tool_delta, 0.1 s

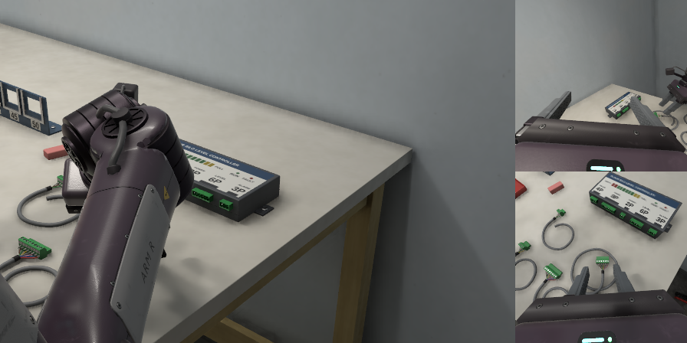R -142 422 689, -6 81 59, 100 0 9, 44. L -398 191 839, 93 7 37, 32 36 -88, 110. Camera 480, 2 45 89, 100 -4 0

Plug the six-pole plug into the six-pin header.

R502492515499496500500 L500500500500500500500
